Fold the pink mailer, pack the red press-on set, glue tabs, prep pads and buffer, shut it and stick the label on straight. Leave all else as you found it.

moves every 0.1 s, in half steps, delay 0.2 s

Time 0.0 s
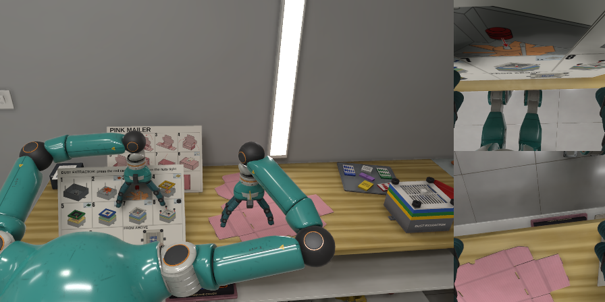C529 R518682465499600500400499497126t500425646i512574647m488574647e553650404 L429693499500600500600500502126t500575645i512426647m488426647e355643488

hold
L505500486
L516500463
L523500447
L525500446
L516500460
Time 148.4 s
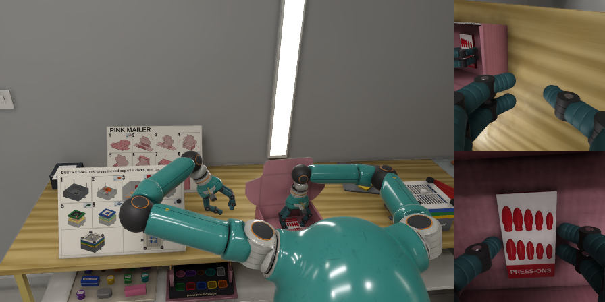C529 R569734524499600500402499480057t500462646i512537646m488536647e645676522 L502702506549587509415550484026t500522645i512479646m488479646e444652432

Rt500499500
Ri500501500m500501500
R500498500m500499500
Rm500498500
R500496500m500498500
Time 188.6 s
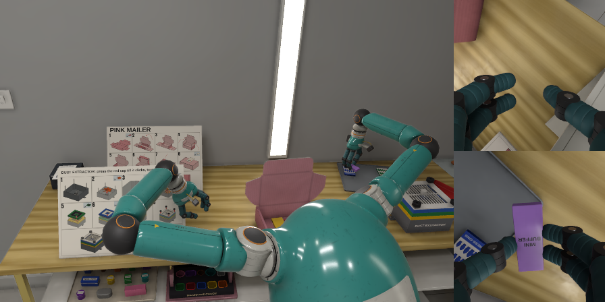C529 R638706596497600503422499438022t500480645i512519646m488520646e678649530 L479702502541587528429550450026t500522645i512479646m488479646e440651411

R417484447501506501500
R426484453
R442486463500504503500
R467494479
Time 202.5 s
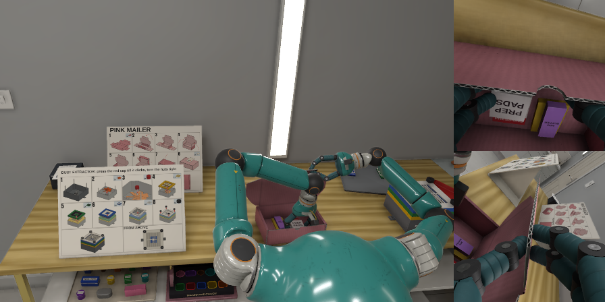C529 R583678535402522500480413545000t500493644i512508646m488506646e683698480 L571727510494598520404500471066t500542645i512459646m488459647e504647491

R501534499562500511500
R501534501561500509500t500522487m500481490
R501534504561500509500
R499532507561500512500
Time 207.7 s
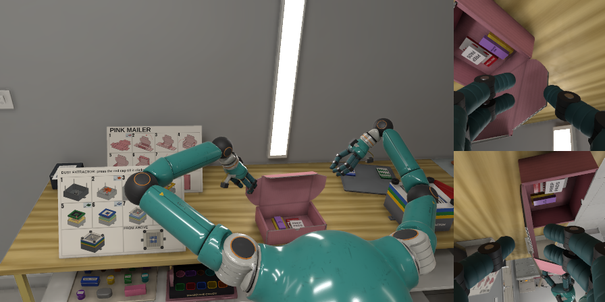C529 R609683550432572487516498401027t500477645i512522647m488522647e668679496 L520690524543585531430510570028t500523645i512479646m488478647e442648452

L483492523515550493500e502514510
L483492523515550493500
L485492521515546493500
L488494519513538493500
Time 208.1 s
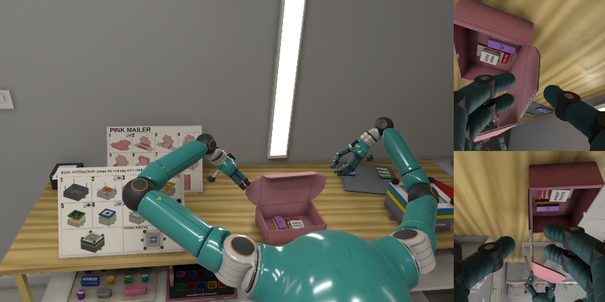C529 R609683551433573489519503402027t500477645i512522647m488522647e668679495 L517688528557579523456505590028t500523645i512479646m488478647e441651453

L493496510507522496500
hold
hold
R484518496 L514516500501500501500
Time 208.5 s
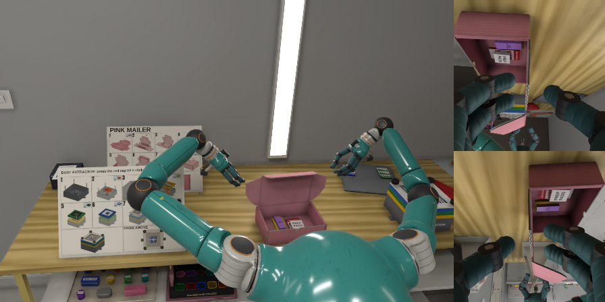C529 R609683551433573489519503402027t500477645i512522647m488522647e668679496 L514686532566574513482499598028t500523645i512479646m488478647e443655457

R469538492501500501500 L528532502
R460546492 L537540505501498501500
R460544492 L537540505
R463542492 L534536505e509506514
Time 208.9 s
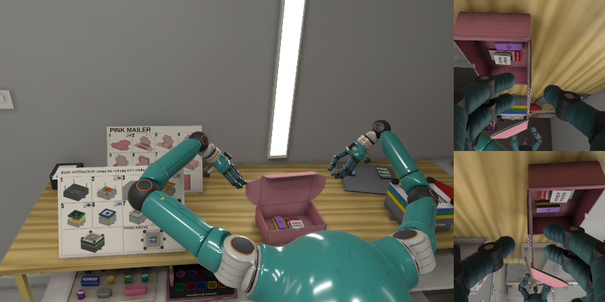C529 R605688550433573490519504402027t500477645i512522647m488522647e669684495 L518691532566574513483498598028t500523645i512479646m488478647e444657459

R469538495 L527532507e510504515
R480522497 L518518504
L506508500
hold
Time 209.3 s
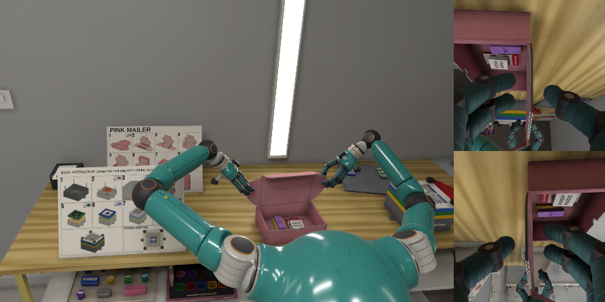C529 R597696548432573490519504402027t500477645i512522647m488522647e668688495 L525698533565575514482497598028t500523645i512479646m488478647e445658462

hold
hold
hold
L499498501
L500498503
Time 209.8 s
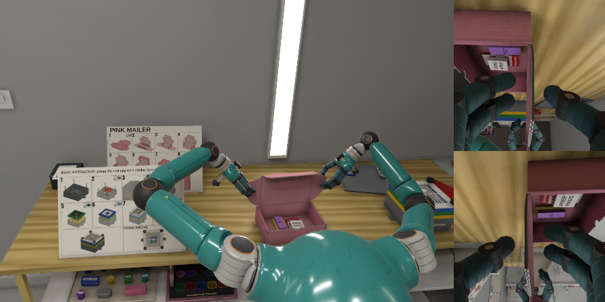C529 R597697548432573490519504402027t500477645i512522647m488522647e668688495 L525698533565575514482497598028t500523645i512479646m488478647e445658462

hold
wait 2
Rt500504501i500495500m500494500 Lt500496500i500505500m500505500
hold
Rt500504500i500494500m500494500 Lt500496500i500505500m500505500
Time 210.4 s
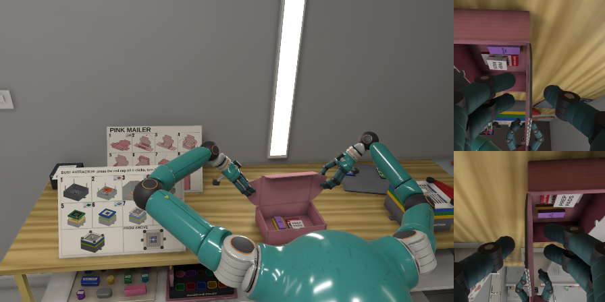C529 R597697548432573490519504402027t500477645i512522647m488522647e668688495 L525698533565574514482497598028t500523645i512479646m488478647e445658462

Rt500506500i500494500m500494500 Lt500496500i500505500m500505500
Rt500506500i500494500m500494500 Lt500496500i500505500m500505500
Rt500505500i500494500m500494500 Lt500496500i500505500m500505500
Rt500506500i500494500m500494500 Lt500496500i500505500m500505500
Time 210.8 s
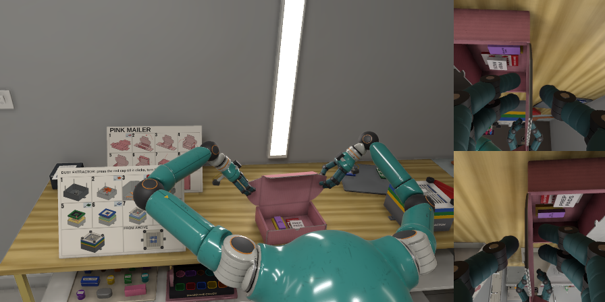C529 R597696548432573490519504402014t500483646i512515647m488514647e668688495 L525698533565574514482497598016t500518645i512485647m488484647e445658462

Rt500506500i500494500m500494500 Lt500496500i500505500m500505500
Rt500506500i500494500m500494500 Lt500496500i500505500m500505500
Rt500503500i500495500 Lt500496500i500505500m500505500
Rt500506497i500496497m500495497 Lt500496500i500505500m500505500
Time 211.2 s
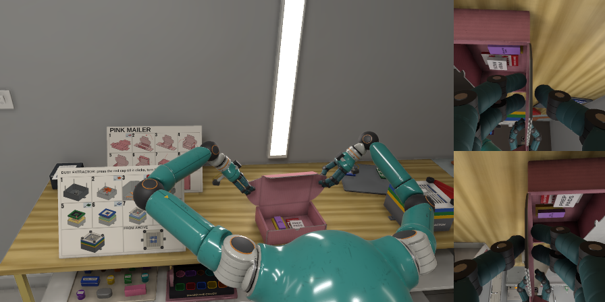C529 R597696548432573490519504402002t500489646i512509647m488508647e668688495 L525698533565574514482497598007t500513645i512490647m488489647e445658462

Rt500511494i500492495m500492495 Lt500496500i500501500
Rt500516491i500489494m500489494 Lt500496498i500504498m500504498
Lt500490495i500508496m500507496
Rt500514493m500488495 Lt500486492i500512494m500511494
hold
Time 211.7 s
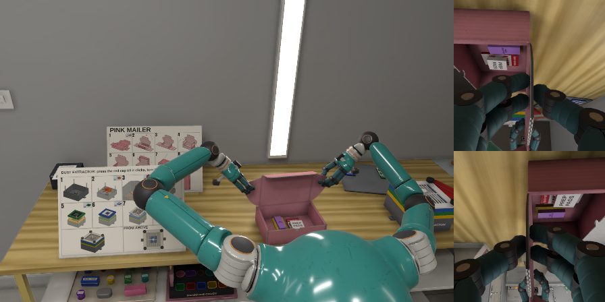C529 R597697548432573490519504402000t500492645i512507646m488506646e668688495 L526698533565574514482497598000t500509645i512494647m488494647e445658462

R501500496500510500500 L499500496500492500500t500486493i500512495m500511495
R501500490501524501500 L501500490501476499500
R503500483501538501500 L504500484501462499500
R501500479500546500500e556502457 L507500479500454500500
R498500476499548501500 L510500479499452499500
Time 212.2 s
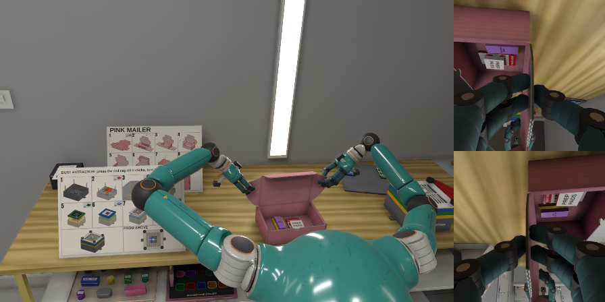C529 R597697547431573498507504400000t500492645i512506646m488506647e674690490 L526698532563574522470497595000t500509645i512494646m488494646e443656458

R495500476500550503500 L511502480500450497500e495468476
R491500477500550503500 L514502480500450497500e500472486
R490500479500550503500i500492496 L518502481499450499500i500509496m500512495e509478503
R487500479499550504500 L520502486499448499500
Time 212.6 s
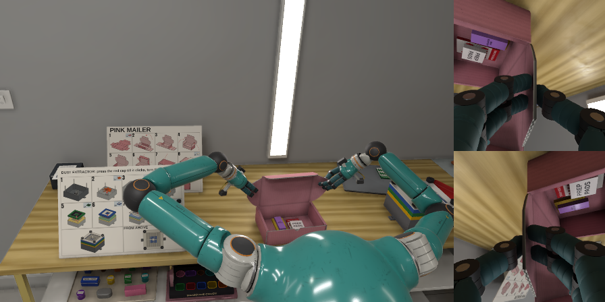C529 R597697543434572523471504404000t500491645i512505646m488507647e684689481 L527699528552574544438497579000t500510645i512496646m488494646e441651452

R486502480497550503500 L521502487500448497500
R484502482499550501500 L522502488500448497500
R481500485499550501500 L521502493499448499500
R479500485500550503500 L524502495500448500500
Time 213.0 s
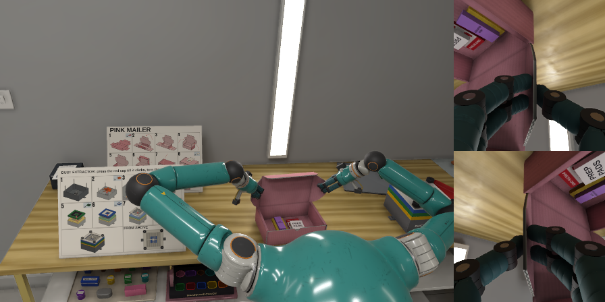C529 R595697538446572544438501422000t500491645i512505646m488506647e687685479 L530699525533573560414498550000t500510645i512496646m488494646e445648458

R476500488500552503500 L528502497501448499500
R472502489499552504500 L533502498500448497500
R467500491497550503500 L535502504500448497500e591484570
R460500495497548503500 L540502511500452497500e598484562
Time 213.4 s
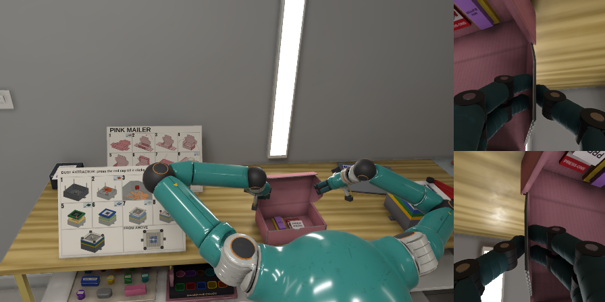C529 R591697535465571561413500450000t500491645i512506646m488506647e678686488 L535698524509572569401499514000t500510645i512495646m488494646e459645472

R453500502497542503500e405494561 L543500519500458497500e595490554
R452500509497534503500e417478548 L540500525497466497500i500511495m500509496
R456500516499524501500i500487495m500492496e437468533 L533502529497474497500
R468500513499514501500i500485493m500493496e458474520 L523502525499484499500i500515493m500506497
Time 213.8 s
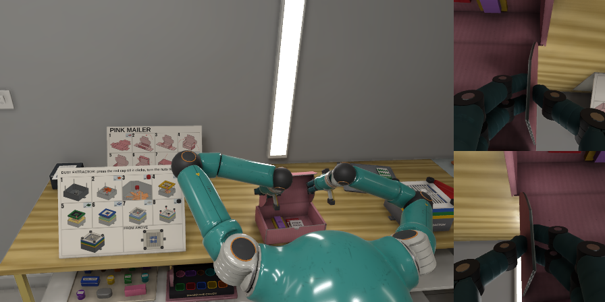C529 R585698535483572567402497478000t500491645i512508647m488504646e664686498 L542698526490572569401501484000t500510645i512493647m488496646e474643481

R480500506i500483492m500495497
R500502494499490499500t500508497i500491497m500498499e517488494 L498504493499508501500t500492497i500509496m500502499
R524502484501476496500t500501500i500500499m500501500 L481504473500522503500t500499500i500501500m500499500
R542502482503464494500t500499500i500502500m500502500 L466504466499536504500t500501500i500499500m500498500
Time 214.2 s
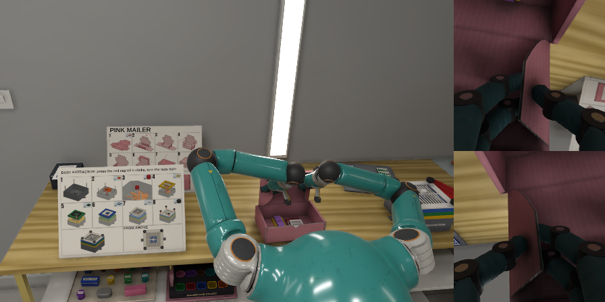C529 R580697537492572568400495492000t500490645i512510648m488502646e655681502 L545698530481572566405503470000t500510645i512491648m488498646e482643485

R548502494500452494500t500497500i500503500m500502500 L456504474497548506500t500503500i500497500m500498500
R545494497500452494500t500496500i500505500m500503499 L459496479500548506500t500504500i500495500m500497500
R541480490501462496500t500492500i500508500m500511500 L466482475500538503500t500509500i500491499m500489499
R532470487496476504500t500492500i500506499m500511500 L474470475494524494500t500508500m500489500
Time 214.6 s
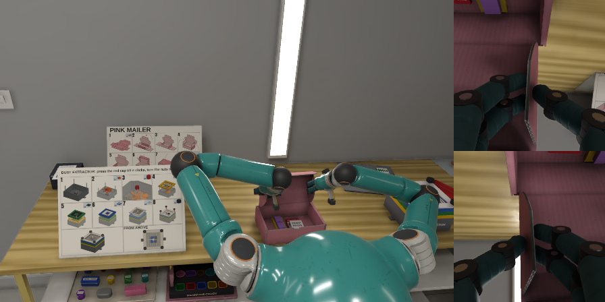C529 R588697534474572564407499464004t500488646i512512648m488506646e677678489 L538698524499572569400500498004t500512645i512489648m488494646e463644474

R527466490483488514500t500486500i500512499m500517501 L480466480488510480500t500514500i500487499m500483500
R520470500471496522500t500481500i500517499m500521501 L484468493481504468500t500519500i500482499m500479500
R513476513461500529500t500481500i500520500m500522501 L483476506475500459500t500520500i500480499m500478500
R509482520458502534500m500516500 L482480516473498454500t500512500
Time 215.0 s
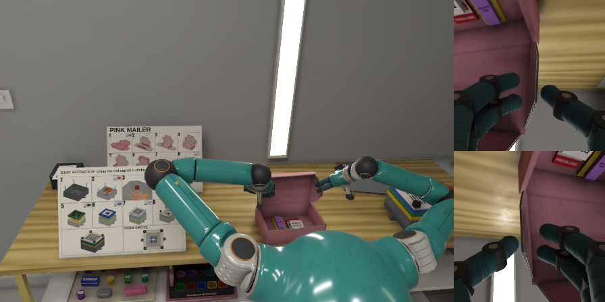C529 R595691532460574554414489450028t500476646i512522647m488520647e687673480 L534692519516575565401509514028t500524645i512478647m488480646e450644462

R510484521458502534500 L483484517473498454500i500492500e464516457
R510482521458502534500 L485484516473498454500e471516464
R509484520457502533500 L485482516474498452500e477516469
R509484520457502533500 L485484516474498452500
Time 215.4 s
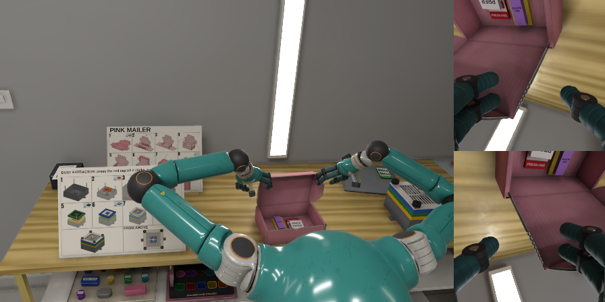C529 R596687535444575534419458458060t500461646i512538647m488538647e688674479 L531688522538577551409539509060t500539645i512462646m488463646e443647454

R509486520459502533500 L483486514473498454500
R500488520461502532500 L492486517474498455500
R486488520465502527500e476516524 L506486523477498461500
R469496517476502519500 L523496525484498473500
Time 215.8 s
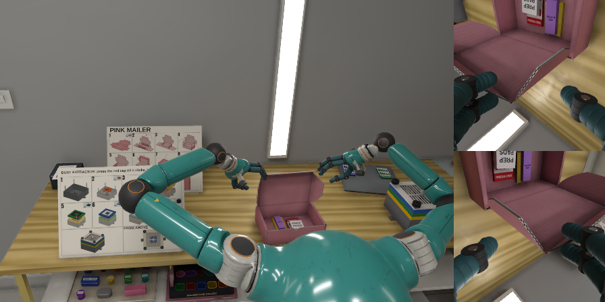C529 R598683539426566511434429477062t500460646i512539647m488539647e685679481 L528684525563568537428569496061t500540645i512461647m488462646e439651449

R453508510 L540508525
R458510503499500501500 L538512521
R479506502 L521508510500500500500
R494502500
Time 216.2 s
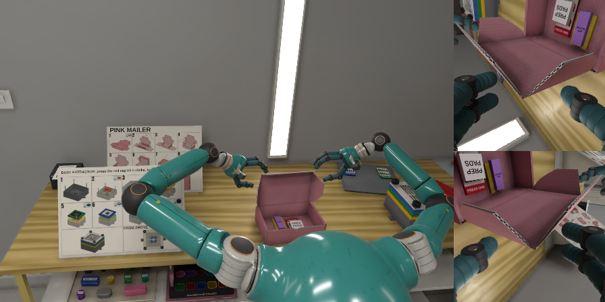C529 R590682542417556501444417492062t500460646i512539647m488539647e679683488 L534684530576558530443581486061t500540645i512461647m488462646e442656456

hold
hold
R489502494493512499500 L511500500493490499500
R474502489489520497500 L524502501489484500500
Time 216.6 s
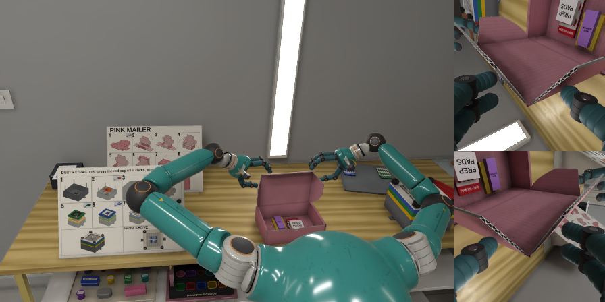C529 R589682542417556501444417492062t500460646i512539647m488539647e678683488 L535684531576558530444581486061t500540645i512461647m488462646e442656456

R473504479498506490500 L530504493496498510500e519476518
R476508473511486480500 L529508484503514523500
R484512471518476476500 L525512477509524528500
R490512470518474476500 L518514476509526528500
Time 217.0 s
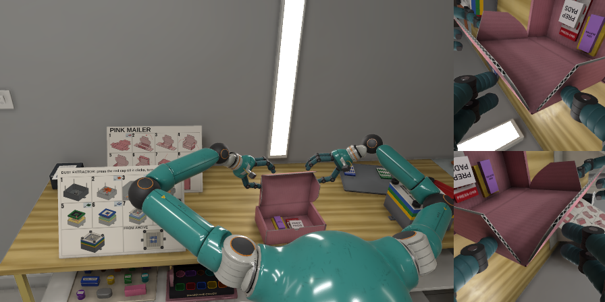C529 R584683539420560504439421497062t500459646i512539647m488539647e677680489 L540685530572563530440578481062t500540645i512461647m488462646e445652460

R491512472518474476500 L517512477509526528500
R493512476517478480500 L515510481507522524500t500501500
R497508486510486487500t500501500 L508508489504514516500
L504504496
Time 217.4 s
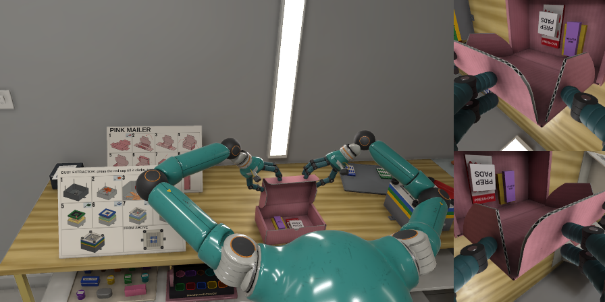C529 R582686532433574500429435474062t500459645i512539647m488539647e674677492 L544688525562575523423564499062t500540645i512461647m488462646e450649464

R497502500i500499499
Lt500500501
R499504499499502501500 L503504497501502501500
R501510490489518500500 L510516479506510517500
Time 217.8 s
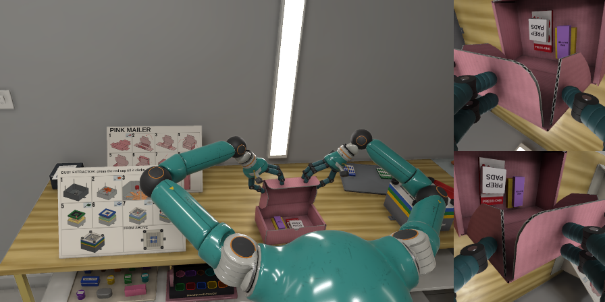C529 R582686531436577499427439469062t500460645i512539647m488539647e674677492 L544688523559578521420560502062t500540645i512461647m488462646e450649465

R504518482480534497500 L518528462512518531500
R504522482479536496500 L516528463512518528500
R503520489482534496500 L511526469509512520500i500501500e511486506
R501520493482532496500 L507528476507510515500m500500501e510488504
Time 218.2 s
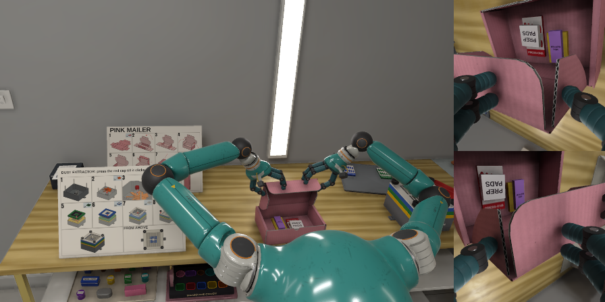C529 R583688529437577502424438484061t500460645i512539646m488539647e676677490 L546691519551583521414550511063t500541646i512460647m488462646e452647466

R500520492484526493500 L510528476507510515500
R500536483493510482500i500499501 L511540469510512524500t500497499i500502500m500503500
R495548476501492473500e485492513 L511546469513512530500t500494499i500504500m500506500
R494540483503490480500i500495502 L505530483509508520500
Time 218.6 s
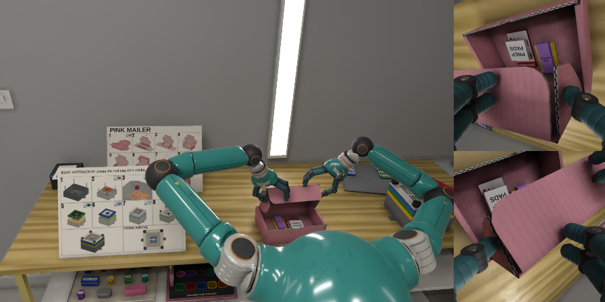C529 R584691526440580505421440510063t500460645i512541645m488539647e678676489 L547696513542588523410538521065t500541646i512461647m488459647e455644467

R497520494501496490500i500495502 L501508496t500500499i500499500m500499500
Ri500495502 L499500499501500501500t500501500i500497500
L500500500t500502500
Lt500501500
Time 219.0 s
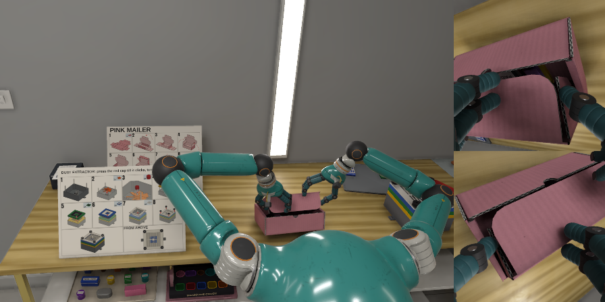C529 R583698522449586504414449506063t500459646i512541647m488539647e677675490 L548702509531591527407523528059t500539645i512463647m488463647e459643470

R499504504i500496500
hold
L501502501
hold
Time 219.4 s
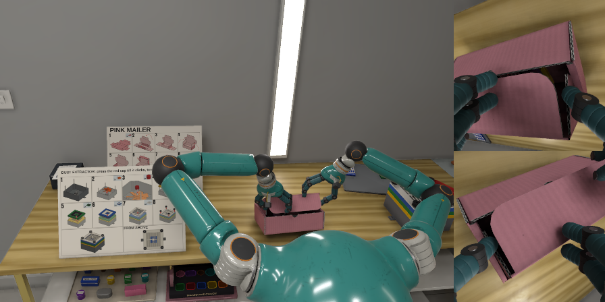C529 R583698522450586504414449506062t500460646i512539647m488539647e676675490 L548702509530591528407523528063t500541645i512461647m488461646e459643470

Ri500496499 Lt500499501
hold
hold
L501502501t500498500
hold
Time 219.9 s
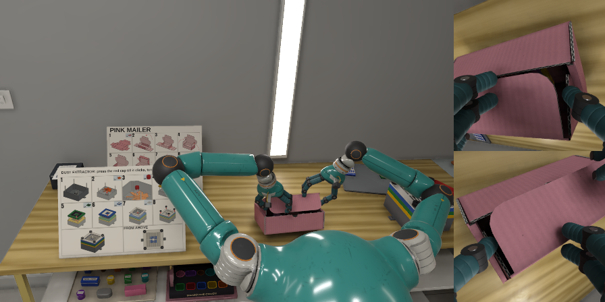C529 R583698522450586504414450506062t500460646i512539647m488539647e676675490 L548702509530591528407523528063t500541646i512461647m488461646e459643471

hold
hold
R503508491507500501500 L500506494500500503500
R503514480514500503500 L500512489503502506500
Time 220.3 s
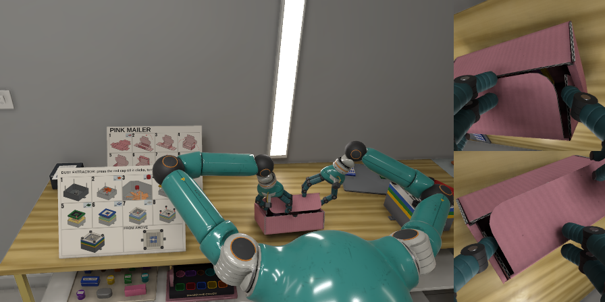C529 R583698522450586504414450506062t500460646i512539647m488539647e676675490 L549702509530591528407523528062t500540646i512461647m488461646e459643471

R505518472520500503500 L498518484504502507500
R508522469521500504500 L498522482503502508500
R509524467521500504500i500498500 L497524483503502508500t500501500
R510522470517500505500t500498500i500504500m500501500 L498520484503502508500m500501500
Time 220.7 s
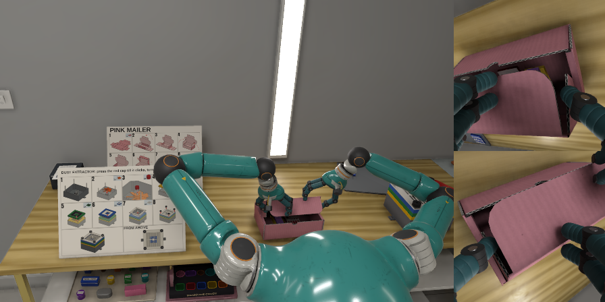C529 R584700519448585512415448501061t500460646i512538646m488539647e681675486 L548705507527592529406519529062t500539646i512461647m488461646e460642471

R510512484496500516500 L498512490503502506500
R511502503475498529500t500496500i500506500m500502500
R514498517465498536500
R513502524464502534500t500496500i500505500m500503500
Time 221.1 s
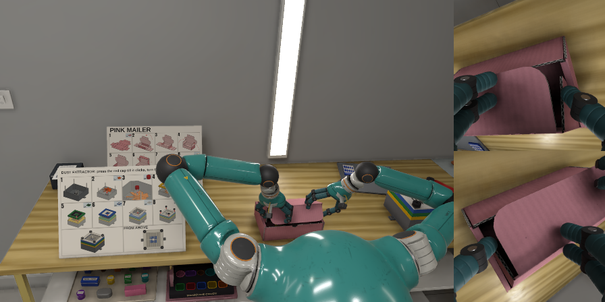C529 R586704513440578517420439499064t500459646i512539646m488541647e690676476 L548709503523592531406513531062t500540646i512461647m488460646e461643472

R505512524466516517500t500496500i500504500m500503500
R495522520469524498500t500496500i500504500m500504500
R490524513481516488500t500497500i500504500m500504500
R493524504494502486500t500498500
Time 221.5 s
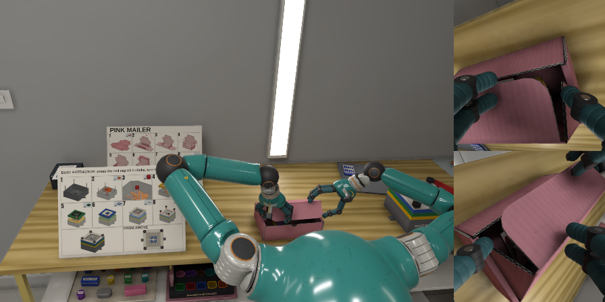C529 R587705518427569502433429522073t500454646i512544646m488544647e690680476 L548709503523592531406513531062t500540646i512461647m488461646e461643472

R497520500501498493500
R500514500503500500500t500499500
R501508501501500501500
hold
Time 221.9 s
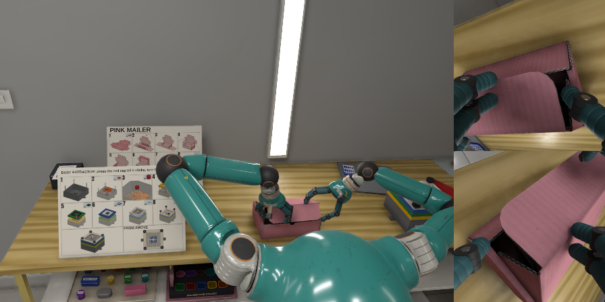C529 R586709519431573501430434527078t500452646i512548646m488547647e688681478 L548709504523592531406513531062t500540646i512461647m488461646e461643472

Ri500499501
R500504500
R500504500501498499500t500502500m500497500 L499502501t500502500i500498500m500498500
R497502503507490498500t500506500i500494500m500496500e499498504 L494510506501494490500
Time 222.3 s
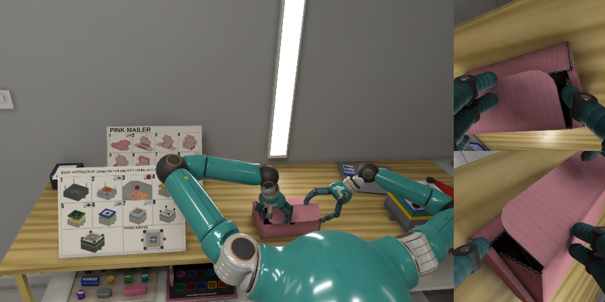C529 R586710519430572501431433527079t500452646i512549646m488547647e689682477 L548709504523592531406513531062t500540646i512461647m488461646e461643472

R494500506511480500500 L489520511501492479500t500502500i500498500m500497500e463522478
R494500511513472507500t500505500m500497500 L486522511498500470500i500498500e449532467
R497500514510468513500t500504500i500495500m500497500 L489522511495510468500t500502500i500498500m500498500e444538463
R500506511503474517500t500505500i500495500m500495500 L490520510494510466500
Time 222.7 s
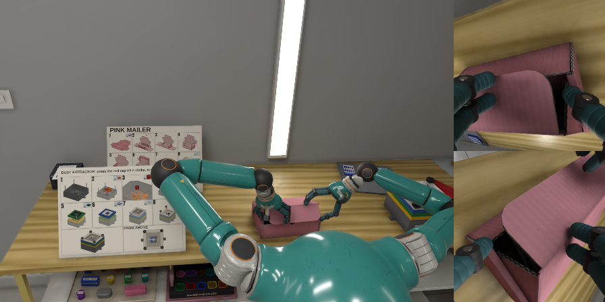C529 R585709520429570497430430513071t500456646i512544646m488544647e687683479 L546712505534589531408526529066t500542646i512459647m488459646e454647468

R499508507496484516500t500504500i500497500m500496500 L493516510491506469500
R497506509487500507500t500501500i500501500m500499500 L496512507491502477500t500502500
R495506514480514500500t500500501m500501500 L500514508490498485500
R492508514479526496500t500498500i500504500m500502500 L503514508489494489500t500505501
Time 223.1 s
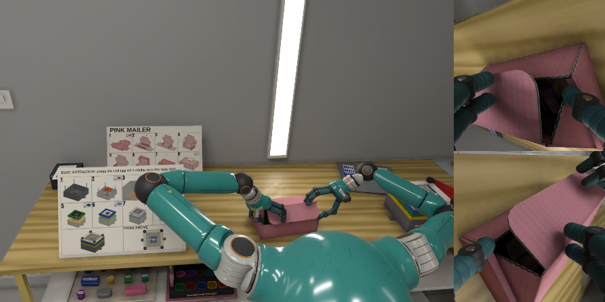C529 R586710521424564488436424505068t500457645i512541646m488543647e686688479 L545713507552581526416544531066t500540645i512458647m488458646e447652462

R492508514484532493500t500497500i500504500m500504500 L504512507490492490500
R492508511491522494500t500497500i500504500m500502500 L504512504491496492500t500508501
R496504507m500501500 Lt500509501
R499504504499504499500i500504501 L503514500497500497500t500510501
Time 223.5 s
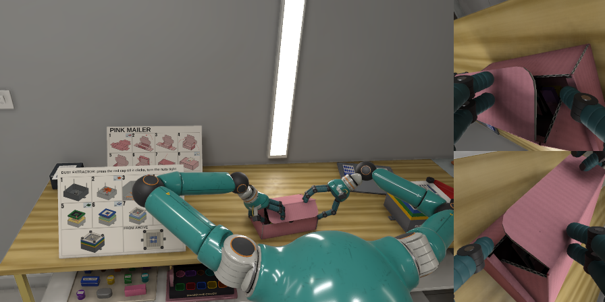C529 R585710523425565492435428526072t500455646i512544646m488546647e685686480 L545713508556579524418551525064t500539645i512458647m488458646e445654461

Ri500504501 Lt500511502
Ri500505501 Lt500512502
L501516499497500500500t500505501i500503500m500503500
R497500506i500505500m500499500 L501518499501492504500t500498500
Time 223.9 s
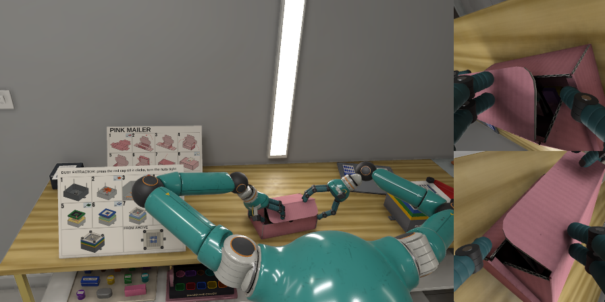C529 R585710524424565493436428527075t500454646i512545646m488547647e686686480 L545713508557579524418552524064t500539645i512458647m488458646e445654461

R497498509i500506500 L503520500506484508500t500492499i500507499m500507499
R497498509 L504518501503484508500t500485498i500513499m500513499
R499496504i500504500m500498500 L503516503497486509500i500511499m500512499
R499496501t500499500i500498500m500499500 L501510504493486510500t500497500i500503500m500507500
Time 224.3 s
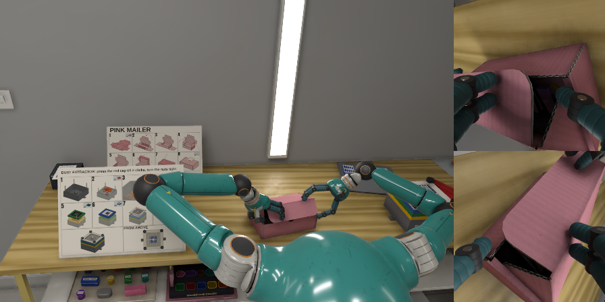C529 R585710525425565493436429528077t500454646i512549647m488547647e685686481 L545715509550581532413546519051t500530644i512465646m488461646e447653462

R499496501 L500506506492486514500t500504501i500497500m500502500
Ri500497500m500501500 L502506507492484517500t500507501e533480529
Rt500499500 L500506508489482517500t500506502i500499501m500502501
L499508510486478517500t500507502i500501501
